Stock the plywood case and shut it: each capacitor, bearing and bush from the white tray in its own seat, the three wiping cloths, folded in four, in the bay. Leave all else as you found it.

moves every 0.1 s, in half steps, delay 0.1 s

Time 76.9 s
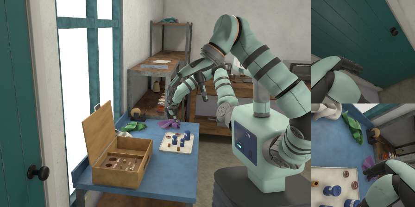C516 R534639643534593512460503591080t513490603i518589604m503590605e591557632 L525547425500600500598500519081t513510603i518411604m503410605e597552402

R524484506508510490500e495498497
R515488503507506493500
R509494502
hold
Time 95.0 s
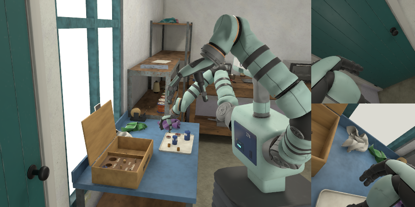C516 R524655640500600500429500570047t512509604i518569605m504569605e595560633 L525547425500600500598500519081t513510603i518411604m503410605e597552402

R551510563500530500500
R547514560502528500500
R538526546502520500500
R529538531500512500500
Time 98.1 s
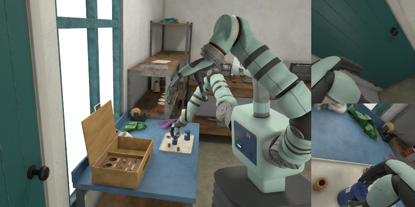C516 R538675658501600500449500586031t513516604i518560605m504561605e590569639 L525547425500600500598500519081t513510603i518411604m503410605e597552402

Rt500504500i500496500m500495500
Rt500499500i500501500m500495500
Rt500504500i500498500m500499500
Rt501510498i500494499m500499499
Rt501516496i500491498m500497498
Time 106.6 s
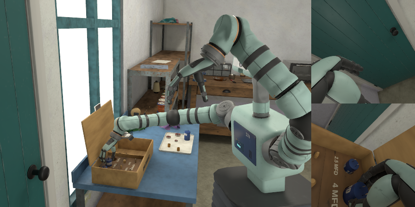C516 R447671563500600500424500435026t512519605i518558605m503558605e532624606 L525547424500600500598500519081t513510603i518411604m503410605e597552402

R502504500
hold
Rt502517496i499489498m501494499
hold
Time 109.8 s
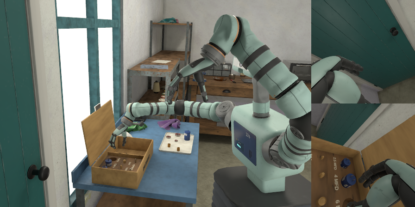C516 R462653577499600500414499449040t512513605i518566606m503566605e545613627 L525547424500600500598500519081t513510603i518411604m503410605e597552402

R569496562500532498500t500498500i500502500
R570496564500532498500t500498500i500502500m500502500
R568498564500532498500t500498500i500502500m500502500
R567498562500534498500t500498500i500502500m500502500
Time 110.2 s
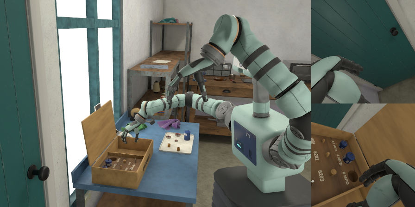C516 R477653590499600500404499471044t512511605i518568606m503568605e560602639 L525547425500600500598500519081t513510603i518411604m503410605e597552402

R567498562500534498500t500498500i500502500m500502500
R567496562500532498500t500498500i500502500m500502500
R567496562500532500500t500497500i500502500m500502500
R567498562500532500500i500502500m500502500
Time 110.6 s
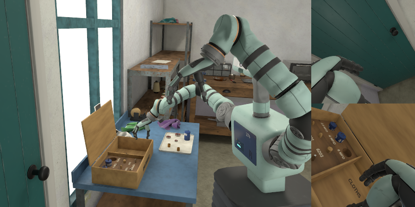C516 R491653604499600500400499496049t512509605i518570606m503570605e575584642 L525547425500600500598500519081t513510603i518411604m503410605e597552402

R567496562500532498500t501497500i500502500m500502500
R567496562500532498500i500502500m500502500
R567498562500532498500i500502500m500502500e540438476
R567498562502532498500t500499500
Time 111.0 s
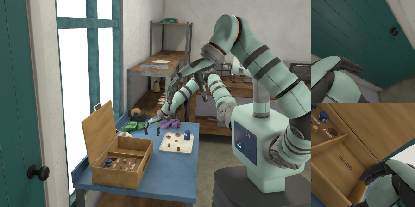C516 R505653618499600500402499520054t513506605i518572606m503572605e585566637 L525547424500600500598500519081t513510603i518411604m503410605e597552402

R568498564502532500500
R568500566500532500500
R566500566500532498500
R566502566502530498500
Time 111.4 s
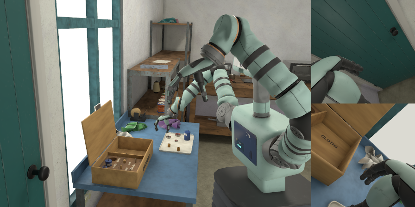C516 R519653633499600500410499543055t513506605i518573606m503573605e593558632 L525547425500600500598500519081t513510603i518411604m503410605e597552402

R567504568502530500500
R567502568500530500500
R567502568500530500500
R567502568502530498500
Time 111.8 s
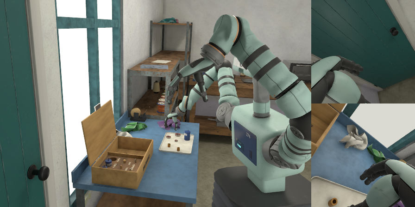C516 R534654648499600500422499562055t513506605i518573606m503573605e601555629 L525547425500600500598500519081t513510603i518411604m503410605e597552402

R567502568502530498500
R567502570502530500500
R565504569502528500500
R564508567500526500500
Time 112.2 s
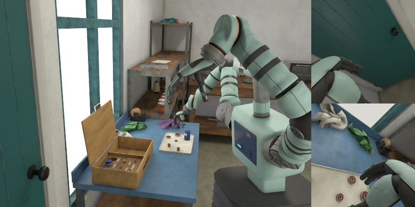C516 R548655664499600500438499578055t513506605i518573606m503573605e606554628 L525547425500600500598500519081t513510603i518411604m503410605e597552402

R561514561500524500500
R551526549502518498500
R538536535502510498500
R527534523
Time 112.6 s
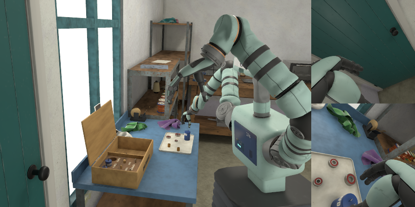C516 R559661675500600500449500586055t513506605i518573606m503573605e608559632 L525547425500600500598500519081t513510603i518411604m503410605e597552402

R517526515
R510512508
hold
hold
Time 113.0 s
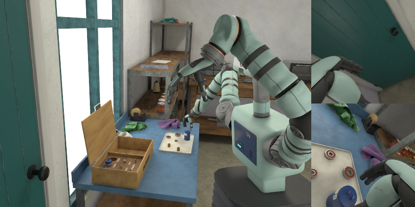C516 R561665678500600500449500586055t513506605i518573606m503573605e609562634 L525547425500600500598500519081t513510603i518411604m503410605e597552402

hold
R502496498
R502498498
R502504500
R502510500
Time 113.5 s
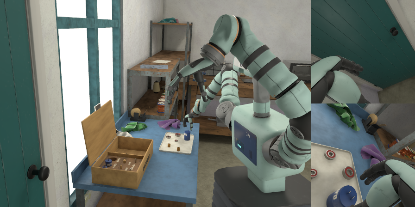C516 R561666677500600501449500586055t513506605i518573606m503573605e609562634 L525547425500600500598500519081t513510603i518411604m503410605e597552402

R502516500
R502522500t500499500i500501500
R502526498t500503500i500498500m500498500
R502526498498500502500t500500499i500499500m500499500
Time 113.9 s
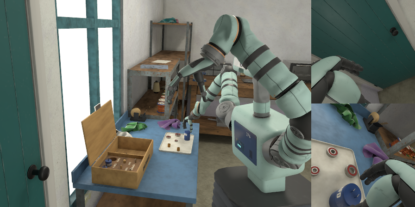C516 R561670677500600500449500586055t513505605i518573606m503573605e609567637 L525547425500600500598500519081t513510603i518411604m503410605e597552402

R502516500t500504500i500498500m500498500
R502508500500500500500t500499500i500501500m500501500
R502502498
Ri500501500m500501500
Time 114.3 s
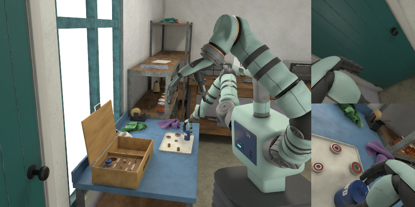C516 R561674677500600500449500586052t513507605i518572606m503572605e609569638 L525547425500600500598500519081t513510603i518411604m503410605e597552402

hold
hold
R502498500t500504500i500496500m500495500
hold
Rt500504500i500496500m500495500
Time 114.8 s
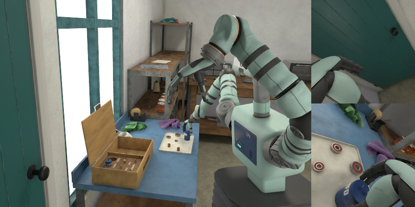C516 R560675677500600500449500586049t513509605i518570606m503569605e609569638 L525547425500600500598500519081t513510603i518411604m503410605e597552402

Rt500504500i500496500m500495500
Rt500504500i500495500m500495500
Rt500504500i500495500m500495500
Rt500504500i500495500m500495500
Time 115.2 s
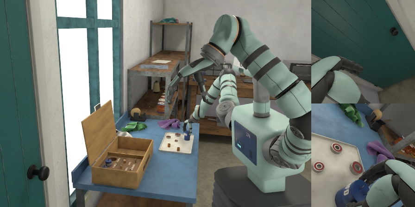C516 R560675677500600500449500586039t513513605i518565606m503564605e609569638 L525547425500600500598500519081t513510603i518411604m503410605e597552402

Rt500504500i500494500m500495500
Rt500499500i500494500m500499500
Rt500503499i500498499m500499499
Rt500510498i500495499m500497499
Rt501518497i500492498m500495499
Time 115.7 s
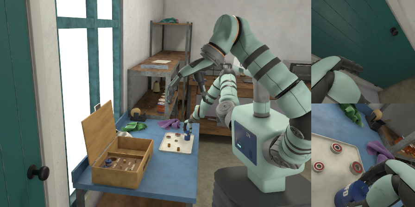C516 R560675677500600500449500586036t513513605i518561605m503561605e609569638 L525547425500600500598500519081t513510603i518411604m503410605e597552402

Rt501518497i499490498m500494499
Ri499489497m500493498
hold
hold
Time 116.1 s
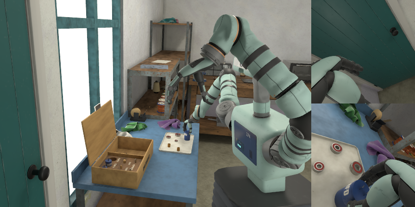C516 R560675677500600500449500586033t513515604i518561605m503561605e609569638 L525547425500600500598500519081t513510603i518411604m503410605e597552402

R502474500t501517496i500489498
R500450498
R490430490
R478418484
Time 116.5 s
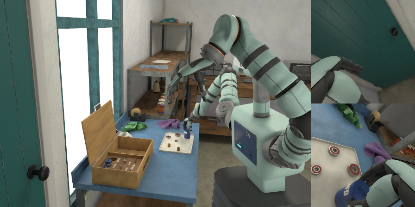C516 R560668677500600500449500586033t513515604i518561605m503561605e609562634 L525547425500600500598500519081t513510603i518411604m503410605e597552402

R464420474500496500500
R454432464500492500500
R446454452500484500500
R442472442500476500500
